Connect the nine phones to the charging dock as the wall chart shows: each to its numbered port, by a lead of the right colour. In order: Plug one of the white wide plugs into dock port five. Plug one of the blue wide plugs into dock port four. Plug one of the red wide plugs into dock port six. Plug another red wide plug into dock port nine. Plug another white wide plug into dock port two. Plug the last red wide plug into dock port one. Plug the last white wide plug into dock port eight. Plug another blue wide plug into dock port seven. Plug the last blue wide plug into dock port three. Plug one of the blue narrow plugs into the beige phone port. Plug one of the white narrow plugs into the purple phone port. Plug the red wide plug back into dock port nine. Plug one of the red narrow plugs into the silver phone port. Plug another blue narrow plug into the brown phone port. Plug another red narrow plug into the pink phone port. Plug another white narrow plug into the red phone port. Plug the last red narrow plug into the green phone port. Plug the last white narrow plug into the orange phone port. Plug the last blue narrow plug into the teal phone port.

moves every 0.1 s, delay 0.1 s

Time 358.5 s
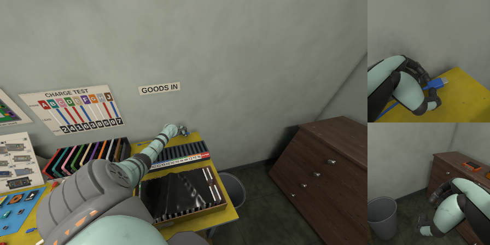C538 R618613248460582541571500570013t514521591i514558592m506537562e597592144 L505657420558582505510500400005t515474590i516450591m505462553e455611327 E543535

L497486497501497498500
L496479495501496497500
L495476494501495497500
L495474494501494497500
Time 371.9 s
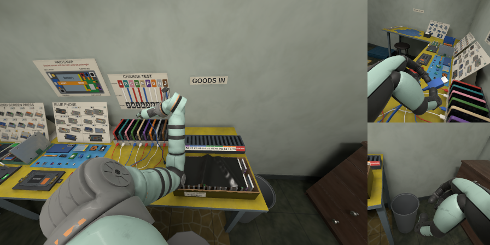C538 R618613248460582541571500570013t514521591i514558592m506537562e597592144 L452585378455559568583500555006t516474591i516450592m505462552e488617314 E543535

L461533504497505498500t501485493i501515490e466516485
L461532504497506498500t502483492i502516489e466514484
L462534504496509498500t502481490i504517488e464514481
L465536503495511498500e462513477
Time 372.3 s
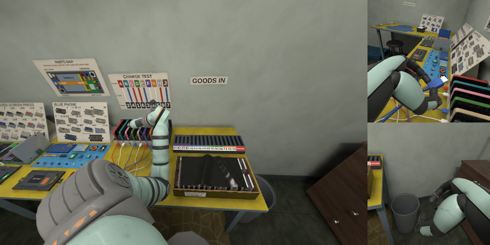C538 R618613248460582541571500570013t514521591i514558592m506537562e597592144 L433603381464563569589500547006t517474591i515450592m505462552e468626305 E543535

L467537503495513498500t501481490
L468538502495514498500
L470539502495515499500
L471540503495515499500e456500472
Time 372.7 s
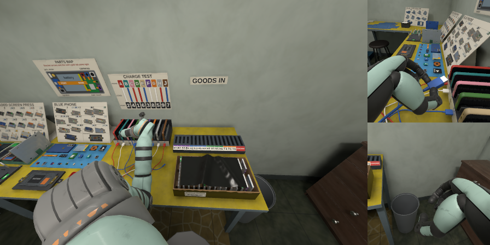C538 R618613248460582541571500570013t514521591i514558592m506537562e597592144 L421618382477568569595501531005t516474591i515450592m505462552e456629297 E543535

L473540504495516499500e454496474
L476540506495516499500e456492478
L480539509496514500500
L483536511497512500500
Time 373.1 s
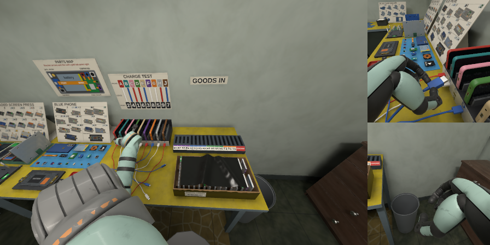C538 R618613248460582541571500570013t514521591i514558592m506537562e597592144 L410636385493574567600502509005t516474591i515450592m505462552e437627286 E543535

L486533510497511500500
L489529510497510500500
L491524508498509500500
L491521506498508500500e483490503
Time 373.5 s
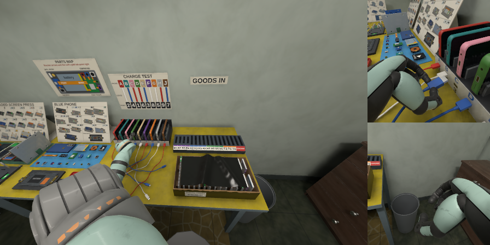C538 R618613248460582541571500570013t514521591i514558592m506537562e597592144 L404652389504577564600502492005t516474591i515450592m505462552e427623285 E543535

L493518508498506500500
L495514509
L499510509
L501507508t501483491i504516489
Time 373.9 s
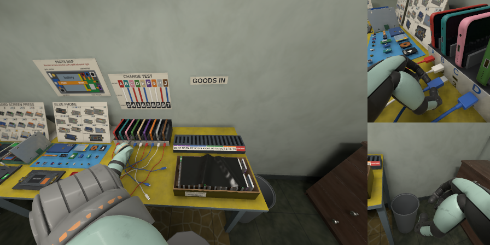C538 R618613248460582541571500570013t514521591i514558592m506537562e598592144 L401660393509578562599502484005t516474591i515450592m505462552e423620288 E543535

L501503505t500487494i503512492
Lt499491496i502509495
hold
hold
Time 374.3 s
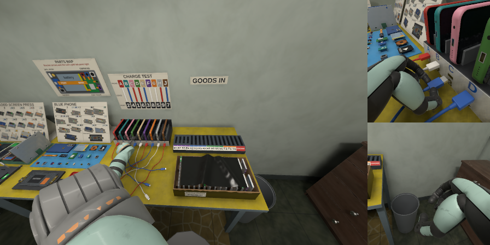C538 R618613248460582541571500570013t514521591i514558592m506537562e597592144 L401663395509578562599502484006t516474591i515450592m505462552e423620290 E543535

hold
hold
L501498500
hold
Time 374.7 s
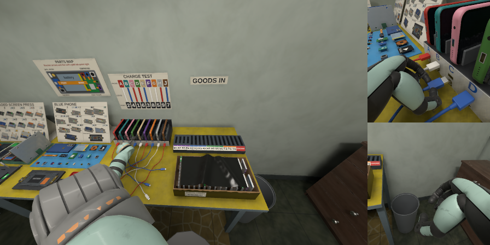C538 R618613248460582541571500570013t514521591i514558592m506537562e597592144 L401662395509578562599502484006t516474591i516450592m505462552e424620290 E543535

hold
L500499499
hold
hold
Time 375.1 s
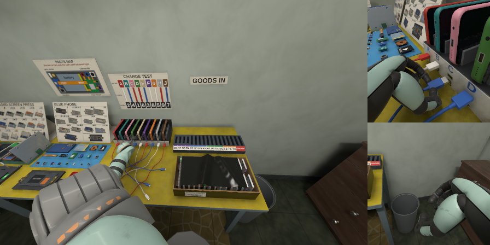C538 R618613248460582541571500570013t514521591i514558592m506537562e597592144 L401662395509578562599502484006t516474591i516450592m505462552e424620290 E543535

hold
L499498503503503500500
L499497505505505500500
L499497503
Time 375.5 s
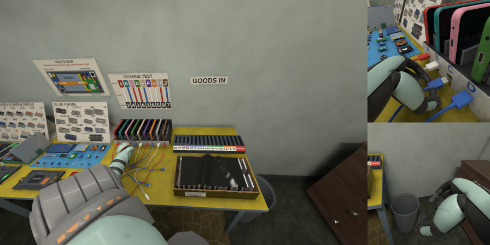C538 R618613248460582541571500570013t514521591i514558592m506537562e597592144 L401662396510576564598502481006t516474591i516450592m505462552e422620290 E543535

L499498501501501500500
L500499502
L500499503
L500500502
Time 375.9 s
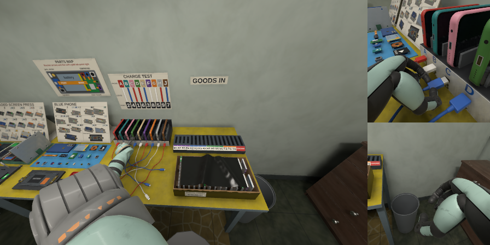C538 R618613248460582541571500570013t514521591i514558592m506537562e597592144 L401662397512575565598503480006t516474591i516450592m505462552e422619291 E543535

L500501501
L499501501t501489495i502511493
L497500501t501487494i502512492
L497499502499499500500t501485493i502514491
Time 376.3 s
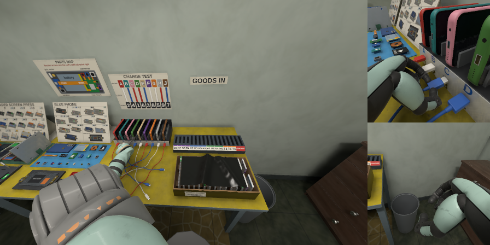C538 R618613248460582541571500570013t514521591i514558592m506537562e597592145 L401662397511575565598503480006t516474591i516451592m505462552e422620291 E543535

L498498503498498500500t501483492i501515490
L499498502495494501500t502481490i503516489
L501497502492489501500t502480489i503517488
L503496501491488501500
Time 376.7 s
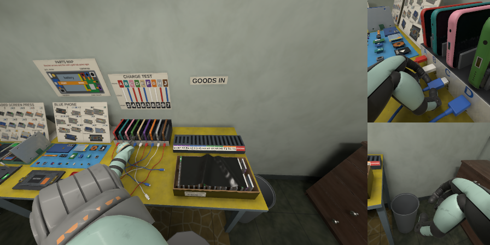C538 R618613248460582541571500570013t514521591i514558592m506537562e597592144 L400662398508577563599503485006t515475591i515451592m505462552e424620293 E543535

L504496501492491500500
L502497501496496500500
L501498501501501500500
L500499501502502500500t502482491i503516489
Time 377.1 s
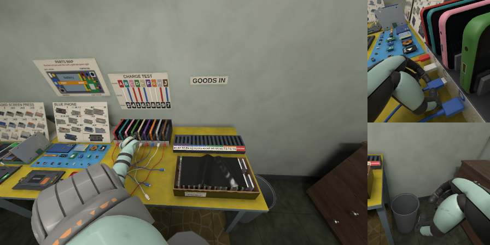C538 R618613248460582541571500570013t514521591i514558592m506537562e597592144 L401661398500583555600502496005t515474591i516451592m505462552e430621298 E543535

Lt502484492i502514490
Lt502487493i502512492
Lt502485492i502513491
Lt502483492i502515490
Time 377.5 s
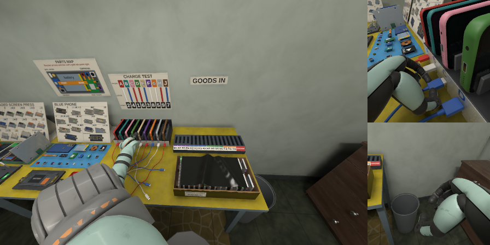C538 R618613248460582541571500570013t514521591i514558592m506537562e597592144 L401662398501582557600502495005t515474591i517451592m505462552e430621298 E543535

Lt502482490i502516488
Lt503481490i503517488
Lt503481489
Li504517488
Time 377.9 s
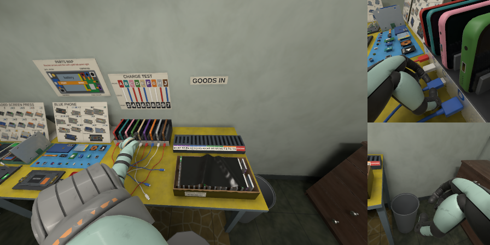C538 R618613248460582541571500570013t514521591i514558592m506537562e597592144 L401662398501582557600502495005t515474591i515451592m505462552e429621298 E543535

hold
hold
Lt503478487i505519486
Lt504474482i506522481
L499498502500498500500t504473481
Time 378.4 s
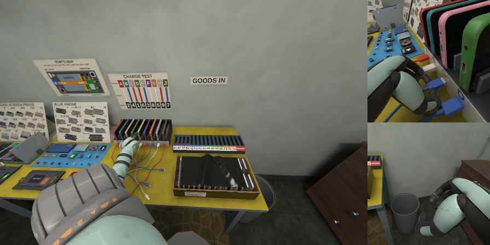C538 R618613248460582541571500570013t514521591i514558592m506537562e597592144 L401662398501582557600502495005t515474591i515451592m505462552e429621298 E543535

L500498503500496500500t504472480i506524480
L500498505500495500500
L500499506500495500500
hold
